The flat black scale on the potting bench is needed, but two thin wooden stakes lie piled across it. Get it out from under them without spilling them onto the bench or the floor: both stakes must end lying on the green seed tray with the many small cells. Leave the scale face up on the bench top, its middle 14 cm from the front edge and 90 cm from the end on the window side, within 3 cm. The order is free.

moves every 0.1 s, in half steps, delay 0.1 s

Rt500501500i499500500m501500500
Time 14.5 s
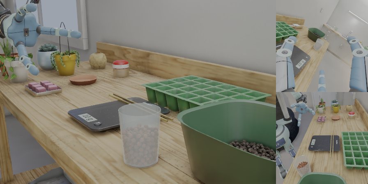C515 R449519448576513436436500423142t500418647i571541647m429541647e389436443

R502500500502502499500t500512500i490494500m510494500
R506500501507504498500
R512500503516510496500t500510499i491495499m509495499
R516498504523514491500t500507499i491495499m509495499
R519498507528518489500t500506500i490495500m510495500
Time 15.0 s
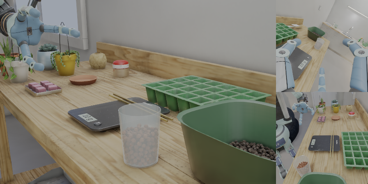C515 R451519448573517433432509427121t500431647i559534647m441534647e390436443

R521498507530520489500t500505500i490494500m510494500
R523500508530520489500t500506500i489494500m511494500
R523500506530520489500t500507500i490494500m510494500
R523498506528520487500t500508500i490494500m510494500
R523498506528520487500t500508500i490494500m510494500
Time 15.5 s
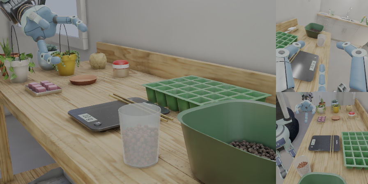C515 R456519450562529427422534447091t500441646i544525647m456525647e392437442

R523498508528520487500t500509500i490494500m510494500
R523498508530520487500t500509500i490494500m510494500
R523500506528520487500t500511500i491495500m509495500
R523498506528520487500t500512500i496497500m504497500
R523500506528522487500t500512500i497498500m503498500
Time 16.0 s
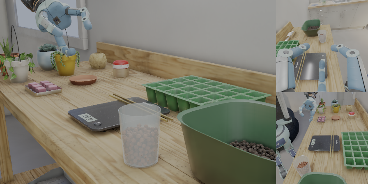C515 R462519451552542425420555475059t500456647i530517647m470517647e394437441

R523500506528522489500t500501500
R523502506528522489500t500507498i487493496m513493496
R523502506526522486500t500505500i499500500m501500500
R523504506526524486500t500509498i492495497m508495497
R523504506526524486500t500502501i505503502m495503502
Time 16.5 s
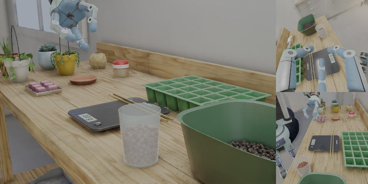C515 R468520453542555428426566507041t500468646i523514645m477514645e397438440

R523506506526524486500
R524506504526524488500t500498501
R522508504526524488500
R521510505526526488500
R521510505526526488500
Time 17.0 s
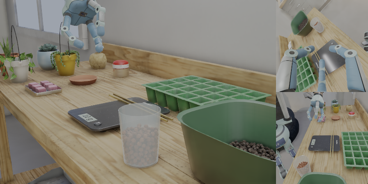C515 R474522454533568434439569540047t500468646i527516647m473516647e400440439

R523512506524526488500
R522512504523526489500
R522514504523526489500
R521516505523528489500
R521518505523530489500
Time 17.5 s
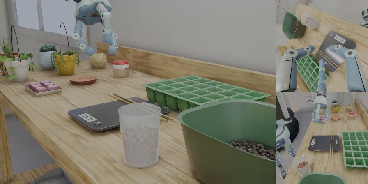C515 R480526456525579443460562568047t500468646i527516647m473516647e404442438

R521518505523528491500
R522518504521528491500
R522520504521530491500
R521520505521532491500
R521518505521532491500
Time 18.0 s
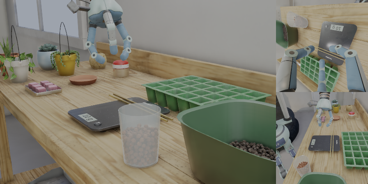C515 R486531458518587454487548587047t500468646i527516647m473516647e409445437

R520520503520530493500
R520520503520530493500
R522520504520532493500
R522520504520532493500
R519522505520532495500
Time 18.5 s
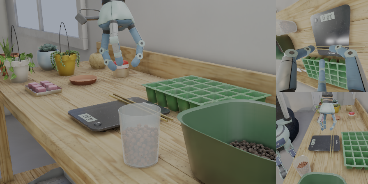C515 R492537460512594469520528594047t500468646i527516647m473516647e414449436

R518522503517532496500
R516524502517532496500
R514524502517534496500
R512526503517534498500
R510526501517534498500
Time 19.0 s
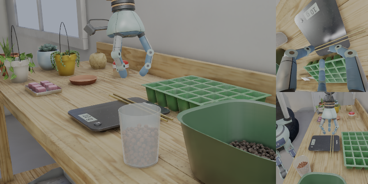C515 R495543461507598480547514587047t500468646i527516647m473516647e418452434

R508530500516534500500
R506530500516534502500
R504530499514534502500
R504528499514534502500
R504526499514532503500
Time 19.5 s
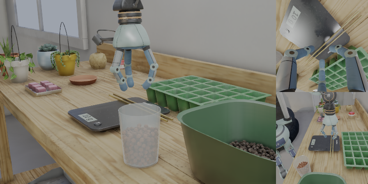C515 R497552461502600494575503567047t500468646i527516647m473516647e423456432

R504522501510526502500
R502516500506518501500
R500510500504510499500
hold
hold
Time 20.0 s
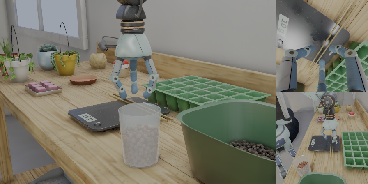C515 R498556461500600500584500555047t500468646i527516647m473516647e424457431

hold
R502502500
R503504503
R505506505
R507508506
R507510504
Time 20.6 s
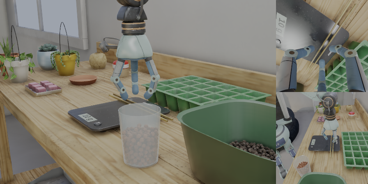C515 R499557462501600500584500555047t500468646i527516647m473516647e425458431

R505510503
R505508503
R505508505
R505510505
R505510503
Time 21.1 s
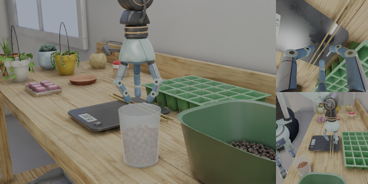C515 R500559463500600500584500555047t500468646i527516647m473516647e427460432

R504510501
R502510500
R501510502
R501510502
R502512500
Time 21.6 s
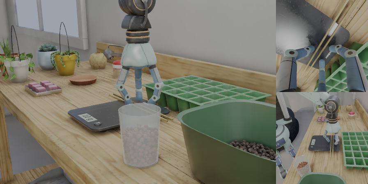C515 R501562464500600500584500555047t500468646i527516647m473516647e428462433

R500512500
R500500500
hold
hold
hold
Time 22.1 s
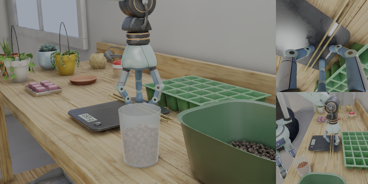C515 R501563464500600500584500555047t500468646i527516647m473516647e428463433

hold
hold
Rt500501500i499499500m502499500
Rt500504500i495497500m505497500
hold
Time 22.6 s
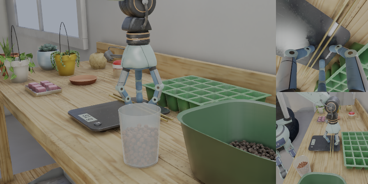C515 R501563464500600500584500555044t500470646i526515647m474515647e428463433

Rt500504500i495497500m505497500
Rt500504500i495497500m505497500
Rt500504500i495497500m505497500
Rt500504501i495497500m505497500
Rt500504501i495497500m505497500
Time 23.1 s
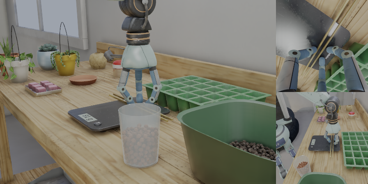C515 R501563464501600500584500555030t500475646i519511647m481511647e428463433

Rt500505500i495497500m505497500
Rt500506500i495497500m505497500
Rt500506500i495497500m505497500
Rt500506500i495497500m505497500
Rt500506499i495497499m505497499
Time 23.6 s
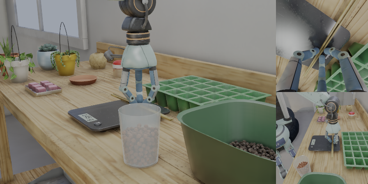C515 R501563464500600500584500555014t500483647i512507647m488507647e428463433

Ri495497499m506497499
Rt500500499i495497499m505497499
Ri496497500m505497500
Ri496497500m504497500
Rt500505498i496497497m504497497
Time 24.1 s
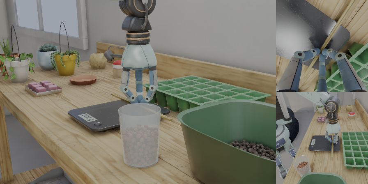C515 R501563464501600500584500555005t500485647i507505647m493505648e428463433

Rt500508498i493496495m507495495
Rt500507498
Rt500505498i492496495m508496495
Rt500505498i491495495m509495495
Rt500506497i490495494m510494493
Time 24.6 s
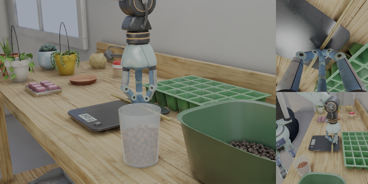C515 R501563464501600500584500555000t500489645i506503646m494503647e428463433

Rt500507497i489494493m511494493
Rt500508496i488493492m512493492
Ri487493492m513492492
Ri487493491m513492491
hold
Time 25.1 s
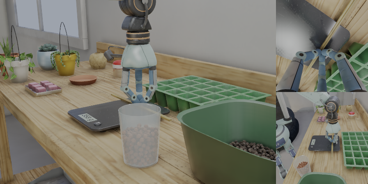C515 R501563464500600500584500555000t500489645i506503646m495503646e428463433

hold
R500494500t500509496i488493492m512492491
R500478500
R500466500m513493491
R498464500t500509495i487493492
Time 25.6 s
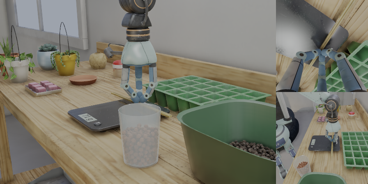C515 R501559464500600500584500555000t500489646i506503646m495503646e427461432

R500476500
R500490500
hold
hold
hold
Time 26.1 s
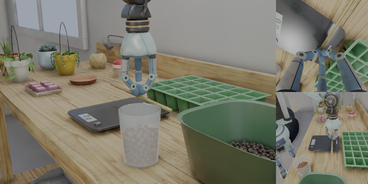C515 R501555464500600500584500555000t500489646i506503646m495503646e426460432

hold
hold
Ri488493492m512493492
Rm511493492
Ri489493492
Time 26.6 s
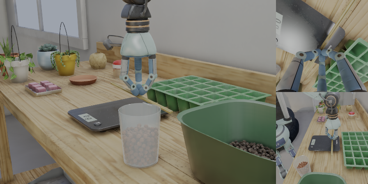C515 R501555464500600500584500555000t500489646i506503646m495503646e426460432

hold
Ri490493492m510493492
hold
hold
Ri489494493m511493492
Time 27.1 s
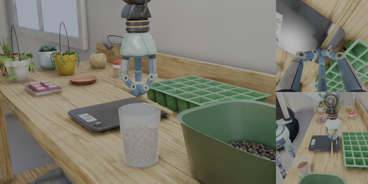C515 R501555464500600500584500555000t500489646i506502645m495502645e426460432

hold
hold
Ri488494493m512493493
hold
hold
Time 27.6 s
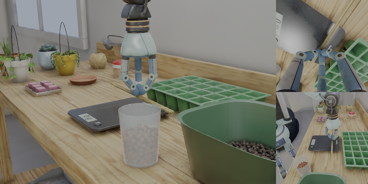C515 R501555464500600500584500555000t500489646i506503645m495503645e426460432

Rm513493492
hold
R502492500500500498500
R504480501504500493500
R506464500510500486500
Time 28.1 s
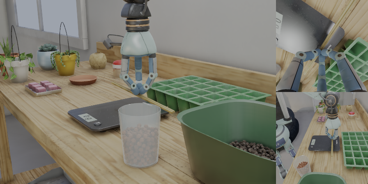C515 R501554464502600500584498555000t500489646i506503645m495503646e426460432

R513448499513500481500
R526446503517500475500
R544460507518500471500
R560478509520500472500
R574492511520500472500
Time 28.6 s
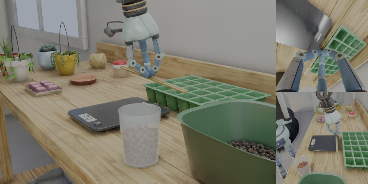C515 R509543465523596514580473553000t500489646i506503645m495503646e419451427

R578498510518500471500
R580502510518500470500
R576506511520500472500
R565516511517500473500
R550524507515500475500
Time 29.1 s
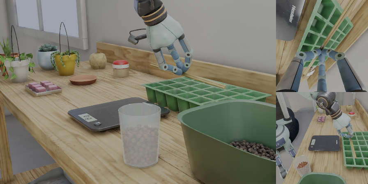C515 R530543469545584530570446546000t500489646i506503645m495503646e424456426

R530530504511500480500
R514526502507500489500
R504514501503500495500
hold
hold
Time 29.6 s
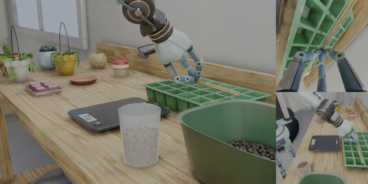C515 R536548470555575536563434542000t500489646i506503645m495503646e428460425

R500500500
hold
R500502500
R500506500
R500510500
R500510500
R500510500
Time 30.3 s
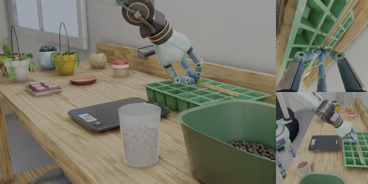C515 R536549470555575536563434542000t500489646i506503645m495503646e428460425

R500512500
R500512500
R500510500
R500510500
R500510500
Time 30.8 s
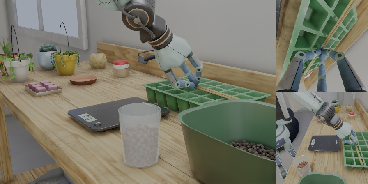C515 R536552470555575536563434542000t500489646i506503645m495503646e429462425

R500510500i487494492
R500510500
R500500500
Ri487493492
hold
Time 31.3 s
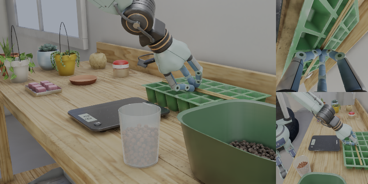C515 R536554470555575536563434542000t500489646i506503646m495503646e430462425

hold
hold
hold
R500498500
Rt500507497i492495494m508495494
R500496500t500500499i501500498m498500498
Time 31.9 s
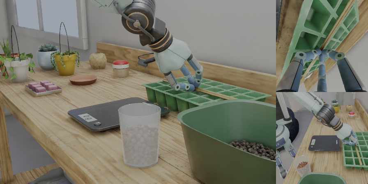C515 R536553470555575536563434542000t500489646i506503646m495503646e430462425

Rt500495501i509505501m490505501
R500496500t500494501i510506502m489506502
R497494497i508505502m492505502
R487484493
R477472486i501501500
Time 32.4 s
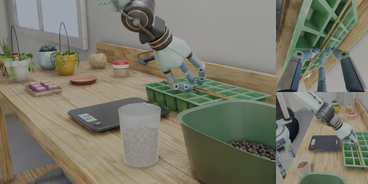C515 R536552469555575536563434542018t500483647i515508647m485508647e429462425

R470462480
R470460480i499500500
R481474487m501500500
Ri499500500
hold
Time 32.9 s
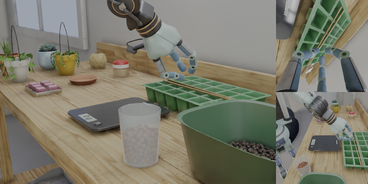C515 R530544465555575536563434541019t500483647i515508647m485509647e422453422

hold
R493496502496494501500t500495500i505503500m495503500
R484494504491486502500t500483500i515509500m485509500
R475492508486480505500t500472500i525514500m475514500
R468490511482474506500t500467500i531518500m469518500
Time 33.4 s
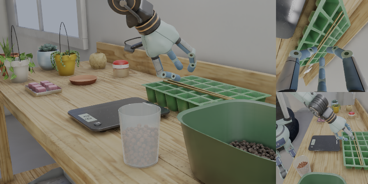C515 R527543466552577536560437549039t500472647i523513647m477513647e422452422

R466488512478472505500t500463499i533519499m467519499
R464488511476470504500t500473499i527516499m473516499
R464492511476470506500m483510499
R466494512476472506500t500492499
R465494514474472506500
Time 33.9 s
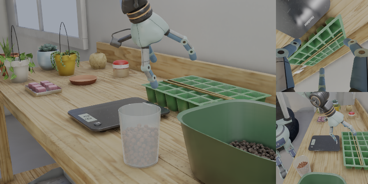C515 R517541469539587531546453575128t500429647i563536647m437536647e419449424

R465496514474474506500t500497500
R466498512474474506500
R465500514472474505500
R465500514472474505500
R465500514472476505500
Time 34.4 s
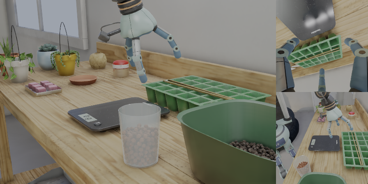C515 R508540472529594516526476593133t500425646i564537646m436537647e416448428

R465500514470476505500
R465502514470476503500
R468502512470476503500
R468500512470476503500
R468502512468478502500
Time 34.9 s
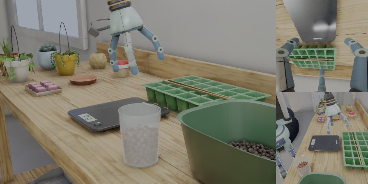C515 R499540475525597496504503600133t500425646i564537646m436537647e414448434

R468504512468480502500
R470508513468480502500
R472512511468480502500
R477514511467480502500
R477516509467480502500
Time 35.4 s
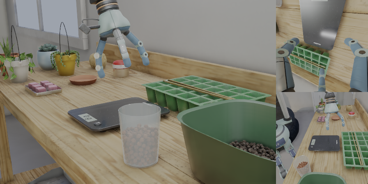C515 R490542477526592472485533593133t500425646i564537646m436537647e412450442

R479520509467482500500
R482524508465482499500
R483528508465482499500
R483530508465484499500
R484526506468484498500
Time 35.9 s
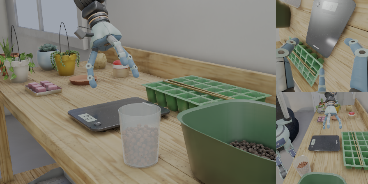C515 R486548479533580450470560574133t500425646i564537646m436537647e413456452

R486524507469484498500
R489518503478488498500
R493512502486494498500
R496506499492498500500
hold
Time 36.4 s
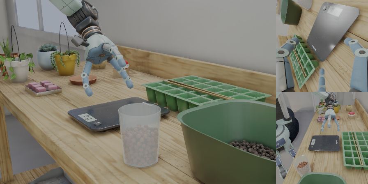C515 R483552480540567438464574557133t500425646i564537646m436537647e413462460

R500500500
hold
R500502500
R500516500
R500532498500498500500
R504538493
R508534485
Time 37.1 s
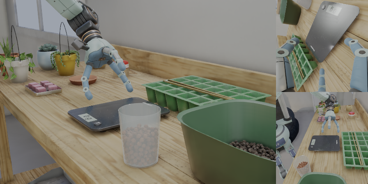C515 R483557479541567438463574556133t500425646i564537646m436537647e414465462

R514520479500502500500
R520506472500508500500
R522500471500516500500
R522500469498524500500
R522502464498530500500
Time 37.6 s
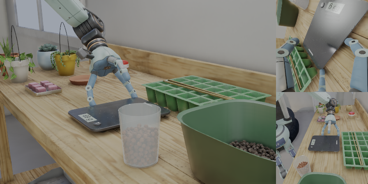C515 R487560474537567435467574558134t500425646i564538646m435539646e417467460

R520500462498534500500
R518500463496534499500m503496501
R514500462496530499500
R507500463498522500500m505495502
R500500459498516500500m506494502
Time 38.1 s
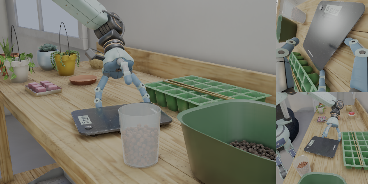C515 R491560464518566427484576564136t500425646i564538646m432540645e424476459

R491498461496510499500
R489498464m507494502
R493500480m507495502
Rm507495503
hold
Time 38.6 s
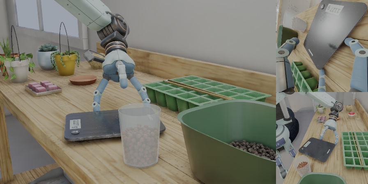C515 R490560456512564425490576564134t500425646i565538646m434537646e426474455

Rm506496502
hold
hold
Rm503498501
hold
